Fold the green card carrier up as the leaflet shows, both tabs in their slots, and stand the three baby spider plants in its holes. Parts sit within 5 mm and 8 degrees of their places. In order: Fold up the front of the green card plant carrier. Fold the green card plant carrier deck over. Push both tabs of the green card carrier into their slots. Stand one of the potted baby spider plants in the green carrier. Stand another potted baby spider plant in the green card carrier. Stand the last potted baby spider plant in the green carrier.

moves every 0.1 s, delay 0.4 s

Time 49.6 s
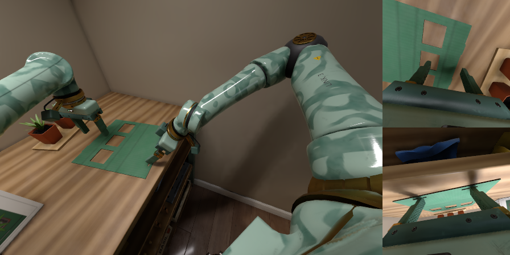C542 R465592324435575512480499402110e564519334 L411583334500600500402500518072e417535262

R499510488500494497500 L497505493
hold
hold
L499499500
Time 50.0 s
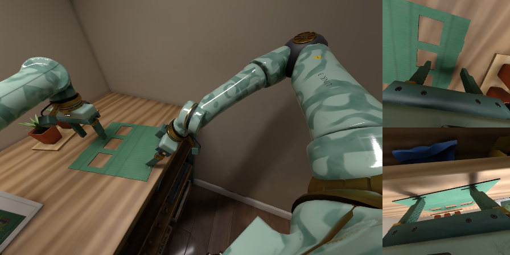C542 R465592321434575509485499401109e563519334 L409586330500600500401500515072e411536259

hold
L500501500
L502511501
L503521502
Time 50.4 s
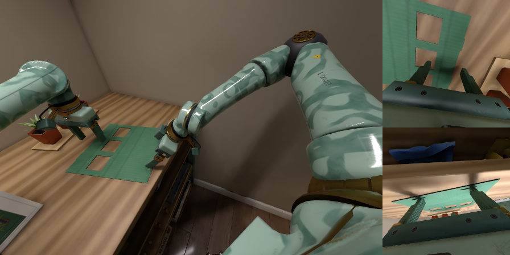C542 R465592320434575507488499401109e563518334 L409587329500600500401500514072e408537257

L501523502
L500519501
L500511500
hold
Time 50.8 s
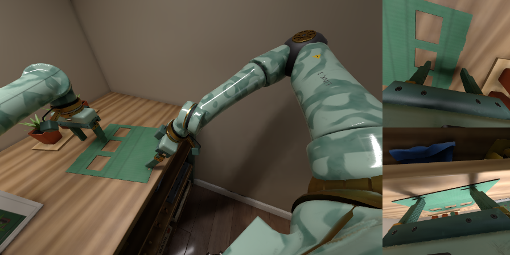C542 R465592321435575507488499401109e562518334 L409590330500600500401500514072e409538258

L500505499500500500482
hold
hold
hold
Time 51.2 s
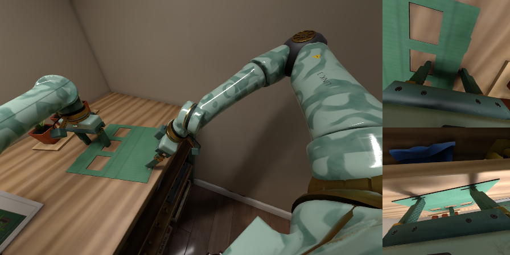C542 R465593321435575507488499401109e562518334 L409595330500600500401500514072e409542258

L500499500500500504500
L501490500501500511500
L502481500502500517500
L504476500503500520500
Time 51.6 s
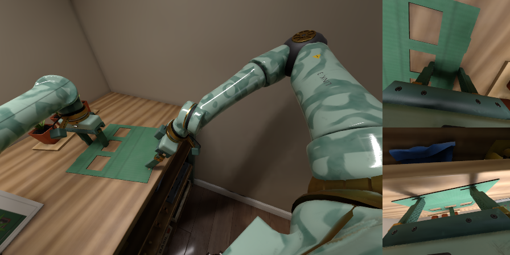C542 R465593321435575507488499401109e562518334 L409595330500600500401500514057e409542258

L505477499503500520500
L507477499503500519500
L509478499503501518500
L511478499503501518500
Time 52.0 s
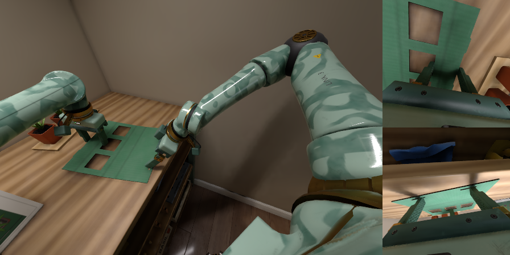C542 R465592320435575507488499401109e563518334 L410590330482598502403482513057e409539258

L514477499503501517500
L517476498503501517500
L520476498502501516500
L523477498502500515500
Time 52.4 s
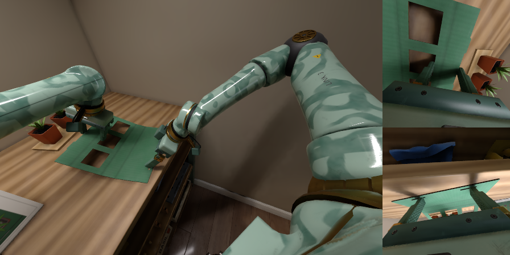C542 R465592320435575508488499401109e563518334 L412581330455589505412455512057e411532259

hold
L502503500499501493500
L489516502498501483500
L484523502497500479500
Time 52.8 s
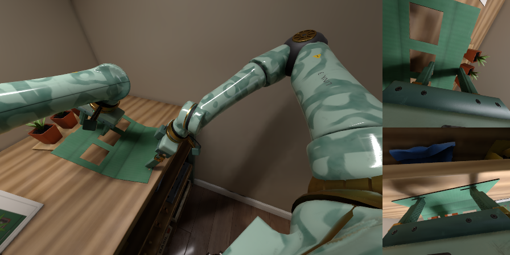C542 R465592320435575508488499401109e563518334 L417571329433574508426433510057e418524261

R499500501500500500500 L505493500501500506500
R499500501
hold
hold
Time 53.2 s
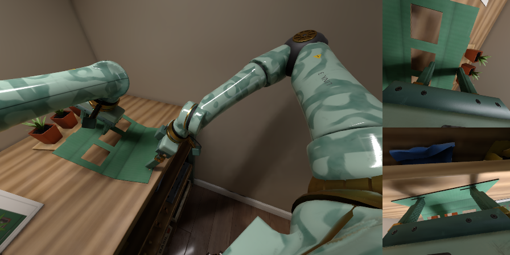C542 R465592320435575508488500401110e563518334 L417572329438578508423437511054e418524261

hold
hold
R501504500500500499500 L496502496499500493497
R501507500500501498500 L490504493498500486500
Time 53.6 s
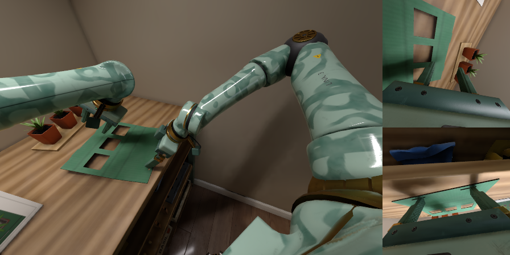C542 R465592320435575507488499401110e563518334 L419570329434575509426433510054e419522261

L486506492498500482500
R501507500501500498500 L487506493498500482500
L488507493497500482500
L488507493497500482496
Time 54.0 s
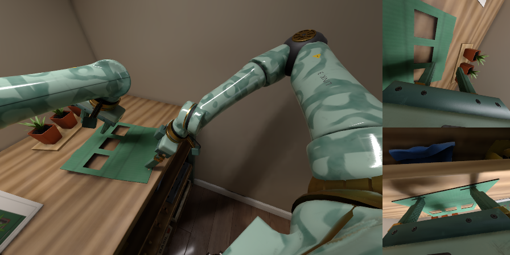C542 R465592320435575507488499401110e562518334 L417571328439579508422438511051e418523261

L488507494498500483500
L488507494498500483500
L489508494497500482500
L489509495497500482496
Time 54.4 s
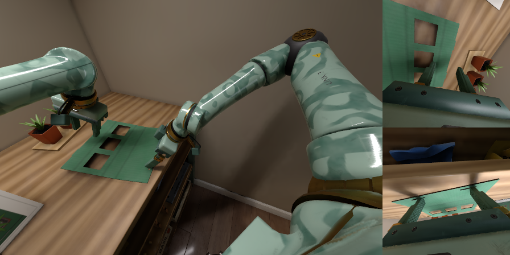C542 R465593320435576507488499401110e562518334 L412573325461592505409461513047e408525256

L491511497498500482500
L492512498498500484500
L495508499499499490500
hold
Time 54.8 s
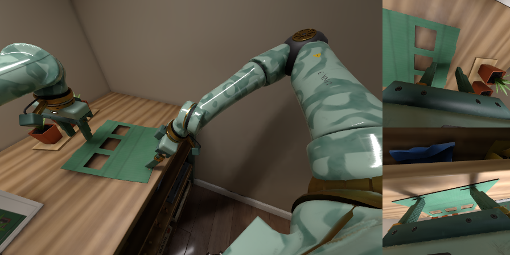C542 R465593320435576507488499401110e562518334 L408576323483598502402483514047e402530252

L500500500500500500500
hold
L500503501500500499500
L501517501499500492500
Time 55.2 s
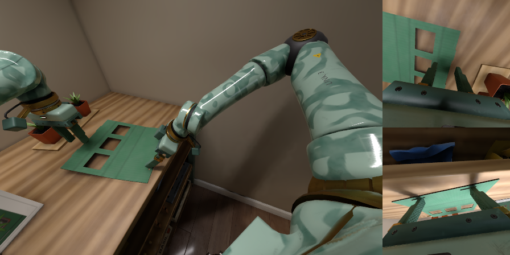C542 R465592320435576507488499401110e562518334 L405580322505600499401505513043e400535250

L503531500498500485500
L505530499497500482500
L508518499498500483500
L509507499499500490500
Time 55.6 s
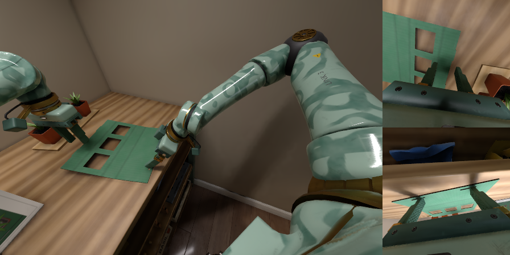C542 R465593320435576507488499401110e562518334 L405580322505600499401505513043e399535250

L508502499
L505498500500500503500
L504496500501500508500
L504498500502500512500
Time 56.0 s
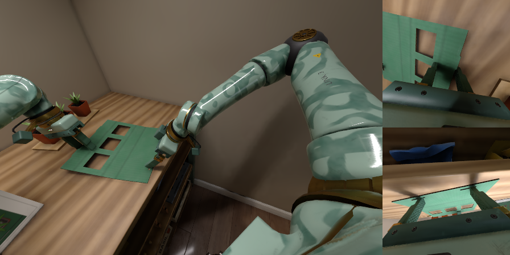C542 R465592320435576507488499401110e562518334 L407591321530595496406531513043e401543252

L504502500502500515500
L507505500502500517500
L510506500502500519500
L513506500502501520500
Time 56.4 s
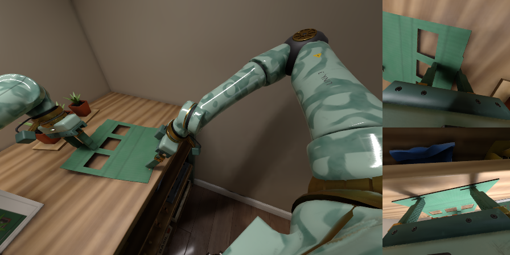C542 R465593320435576507488499401110e563518334 L409590321524597497404524513044e401543251

L514505500503501520500
R497508501 L517503499503501518500
L521501499502501516500
L523499498501501512500
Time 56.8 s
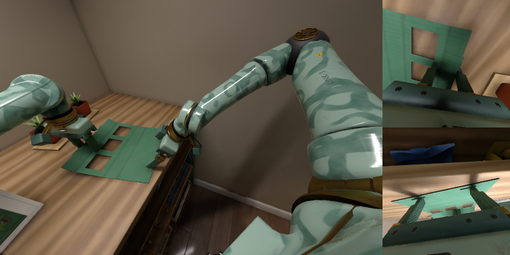C542 R466592320435576507488499401110e563517334 L409592321498600500401498513044e399541250

L523501498
L521504499499500495500
L518504499498500487500
L516507499498501482500
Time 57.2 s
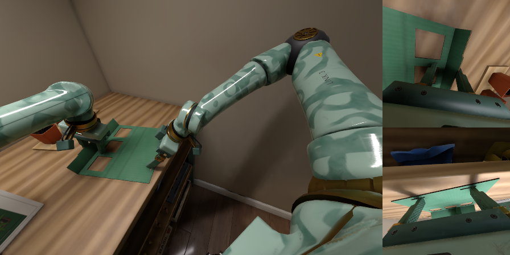C542 R466593320436576507488499401110e563517334 L413591321473596503405473512045e401537252

L513510499498501480500
L509512500498500483500
L504510500498500486500
L495497502498500489500
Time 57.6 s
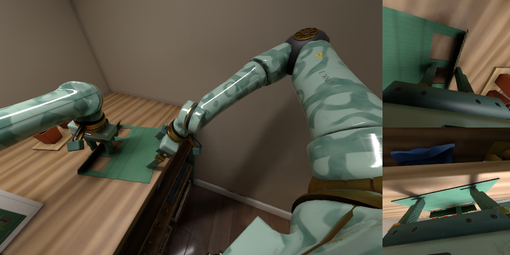C542 R466592320436576507488499401110e563517334 L420591320475597503404475512044e403536253

L487485503499500491540
L487481502499500492540
L493484501499500492533
L498491501
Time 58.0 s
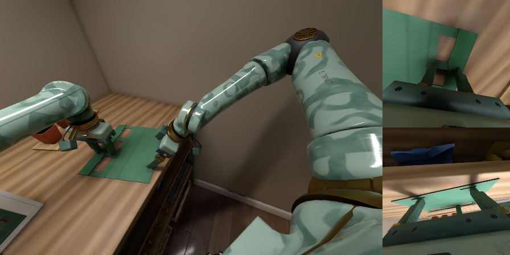C542 R466593320436576507488499401110e562517334 L423594319497600500401497513044e400541252

hold
hold
hold
hold
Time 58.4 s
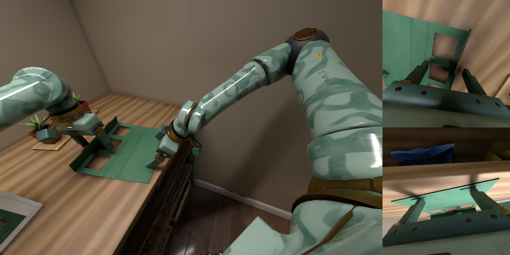C542 R466592320435576507488499401110e562517334 L419587320510600498401510513083e399539251

hold
hold
hold
L498501500
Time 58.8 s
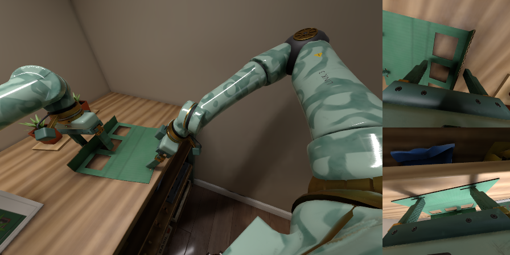C542 R466592320436576507488499401110e562517334 L419586320510599498401510513087e399539251

L497502500
hold
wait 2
L504513499500500498500
L509524498
